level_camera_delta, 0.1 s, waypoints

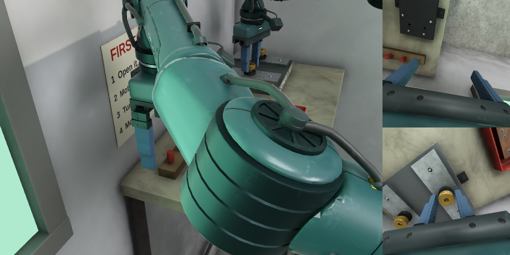R 152 401 958, 0 100 0, -68 0 -74, 37. L -46 317 473, 0 100 0, -41 0 -91, 110. Base. Camera 1317, -2 53 85, 100 3 0

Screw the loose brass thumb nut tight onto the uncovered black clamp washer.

R501501500500501500463 B499500500
